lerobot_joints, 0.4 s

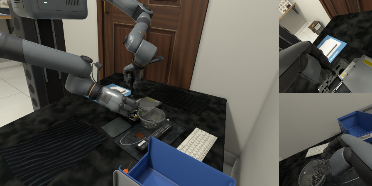R joints 37 47 -74 100 152 33 -17, 546 -9 634, 30 81 -50, 94 -34 1, 9, tips 17 29 123, 25 64 125, 6 44 75, -13 40 67. L joints 51 41 -74 95 89 -103 -132, 418 154 625, -1 3 -100, 95 -30 -2, 8, tips 16 -34 123, 25 -59 124, 6 -59 124, -14 -43 56. Torso joints 527. Base. Camera 883 -469 960, -50 74 -44, 81 59 7
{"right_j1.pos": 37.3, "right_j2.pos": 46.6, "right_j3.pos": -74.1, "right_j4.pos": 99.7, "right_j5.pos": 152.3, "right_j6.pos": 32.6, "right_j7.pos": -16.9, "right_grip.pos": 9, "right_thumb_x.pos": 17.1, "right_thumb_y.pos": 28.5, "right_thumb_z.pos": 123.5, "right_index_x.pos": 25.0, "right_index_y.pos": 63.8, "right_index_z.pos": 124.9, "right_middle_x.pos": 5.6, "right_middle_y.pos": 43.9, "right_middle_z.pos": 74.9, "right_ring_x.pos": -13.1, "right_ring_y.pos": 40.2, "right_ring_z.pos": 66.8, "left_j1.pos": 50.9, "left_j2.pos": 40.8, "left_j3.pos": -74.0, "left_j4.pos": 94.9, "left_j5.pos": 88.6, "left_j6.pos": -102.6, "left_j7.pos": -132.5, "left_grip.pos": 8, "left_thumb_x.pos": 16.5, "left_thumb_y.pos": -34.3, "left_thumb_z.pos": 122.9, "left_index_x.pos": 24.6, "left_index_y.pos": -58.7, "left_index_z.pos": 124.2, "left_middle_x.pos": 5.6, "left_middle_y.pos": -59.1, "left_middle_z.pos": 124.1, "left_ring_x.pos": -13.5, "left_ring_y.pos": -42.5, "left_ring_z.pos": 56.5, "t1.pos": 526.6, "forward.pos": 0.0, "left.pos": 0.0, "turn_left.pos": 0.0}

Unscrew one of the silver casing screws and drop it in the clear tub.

{"right_j1.pos": 37.3, "right_j2.pos": 46.7, "right_j3.pos": -74.0, "right_j4.pos": 99.7, "right_j5.pos": 152.2, "right_j6.pos": 32.6, "right_j7.pos": -16.9, "right_grip.pos": 9, "right_thumb_x.pos": 17.0, "right_thumb_y.pos": 28.8, "right_thumb_z.pos": 123.4, "right_index_x.pos": 24.9, "right_index_y.pos": 64.0, "right_index_z.pos": 124.9, "right_middle_x.pos": 5.6, "right_middle_y.pos": 43.3, "right_middle_z.pos": 74.5, "right_ring_x.pos": -13.1, "right_ring_y.pos": 40.8, "right_ring_z.pos": 66.5, "left_j1.pos": 50.6, "left_j2.pos": 40.4, "left_j3.pos": -74.3, "left_j4.pos": 94.4, "left_j5.pos": 88.2, "left_j6.pos": -102.3, "left_j7.pos": -132.7, "left_grip.pos": 0, "left_thumb_x.pos": 23.2, "left_thumb_y.pos": -71.4, "left_thumb_z.pos": 103.9, "left_index_x.pos": 22.6, "left_index_y.pos": -37.3, "left_index_z.pos": 114.3, "left_middle_x.pos": 5.6, "left_middle_y.pos": -40.3, "left_middle_z.pos": 113.3, "left_ring_x.pos": -13.4, "left_ring_y.pos": -42.4, "left_ring_z.pos": 56.6, "t1.pos": 526.7, "forward.pos": 0.0, "left.pos": 0.0, "turn_left.pos": 0.0}
